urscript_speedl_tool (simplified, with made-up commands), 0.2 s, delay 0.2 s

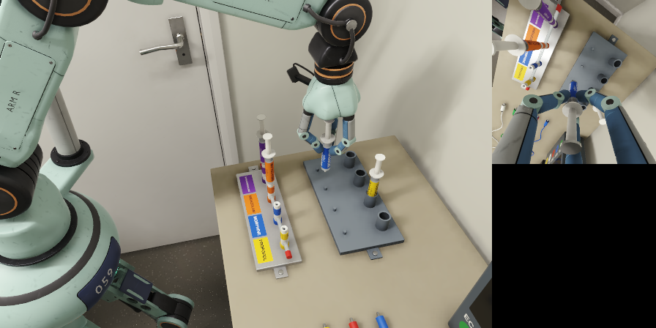R 112 477 520, 1 100 0, 99 -1 16, 10, tips 0 -15 146, 10 6 146, -11 6 146. Base. Camera 650, -6 70 71, 100 9 0

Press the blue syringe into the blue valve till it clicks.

speedl(in_tool([-0.052, -0.181, 0.010, 0.00, 0.00, 0.00]), a=5)
rq_move(240)
set_thumb([0.000, 0.000, 0.000])
set_index([0.000, 0.000, 0.000])
set_middle([0.000, 0.000, 0.000])
set_base([0.000, 0.000, 0.00])
